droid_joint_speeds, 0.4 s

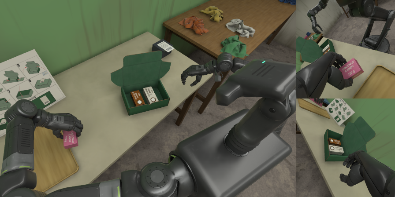R joints 69 77 -66 122 88 -50 -4, 420 -243 948, 7 8 -99, 68 72 10, 29, tips 15 25 124, 21 68 125, 4 69 125, -12 69 121, -28 72 109. L joints 74 74 -71 83 122 -93 -93, 399 411 924, 0 0 -100, 22 98 0, 47, tips 16 -15 124, 21 -77 125, 4 -77 125, -13 -77 122, -27 -74 109. Torso joints 272. Base. Camera -15 330 1644, 49 -36 -79, -48 -87 10

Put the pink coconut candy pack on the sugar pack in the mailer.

[-0.01, 0.00, -0.01, -0.01, -0.01, 0.01, 0.00, 0.70, 0.000, 0.000, 0.000, 0.000, 0.000, 0.000, 0.000, 0.000, 0.000, 0.000, 0.000, 0.000, 0.000, 0.000, 0.000, 0.04, -0.34, 0.03, 0.31, -0.14, 0.29, 0.62, 0.67, 0.000, 0.000, 0.000, 0.000, 0.000, 0.000, 0.000, 0.000, 0.000, 0.002, 0.004, -0.002, 0.000, 0.000, 0.000, 0.006, 0.000, 0.000, 0.000]
